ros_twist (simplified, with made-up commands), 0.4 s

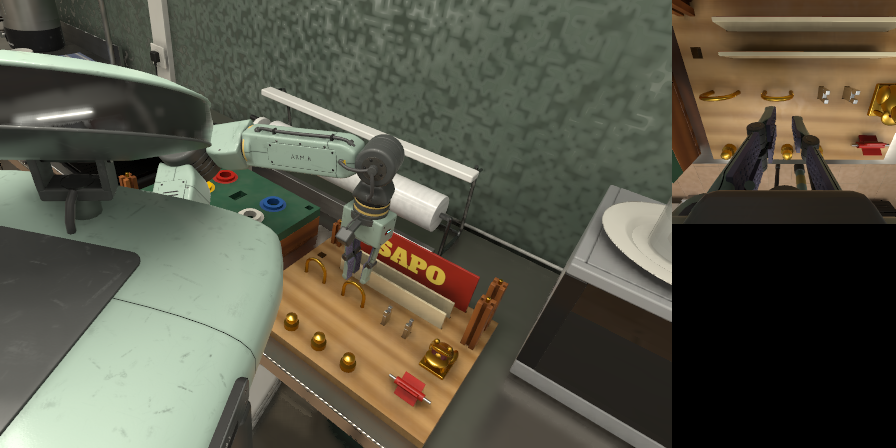R 497 -267 128, 0 0 -100, -47 -88 0, 20. Base. Camera -147 -266 704, 80 7 -59, 16 -98 11

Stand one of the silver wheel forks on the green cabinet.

twist: {linear: {x: -0.040, y: -0.156, z: -0.069}, angular: {x: 0.00, y: 0.00, z: 0.00}}
gripper: {position: 0.020}
cmd_vel: {linear: {x: 0.000, y: 0.000}, angular: {z: 0.000}}
